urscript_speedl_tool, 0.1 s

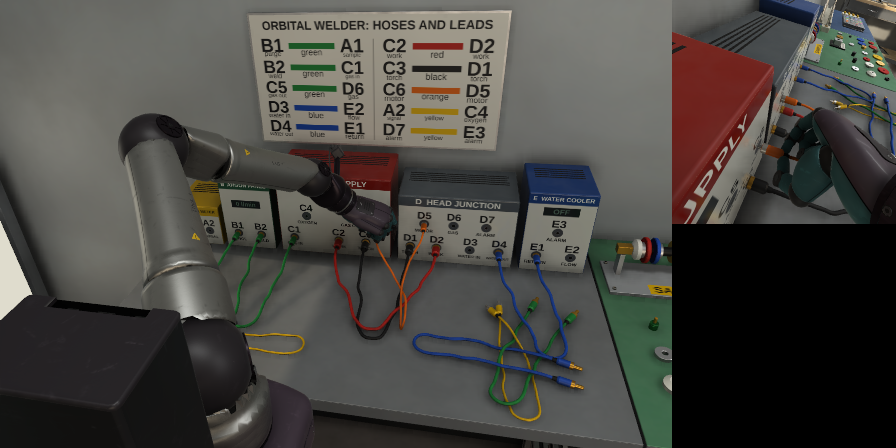R 60 667 1035, 9 91 41, 98 0 -22, 0, tips 17 36 106, 19 55 108, 7 45 63, -10 43 56, -22 41 51. Base. Camera 761, -3 53 85, 100 5 0

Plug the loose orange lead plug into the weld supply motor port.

speedl(in_tool([0.015, 0.003, -0.003, 0.00, 0.00, 0.00]), a=5)
rq_move(255)
set_thumb([0.000, 0.000, 0.000])
set_index([0.000, 0.000, 0.000])
set_middle([0.000, 0.000, 0.000])
set_ring([0.000, 0.000, 0.000])
set_little([0.000, 0.000, 0.000])
set_base([0.000, 0.000, 0.00])
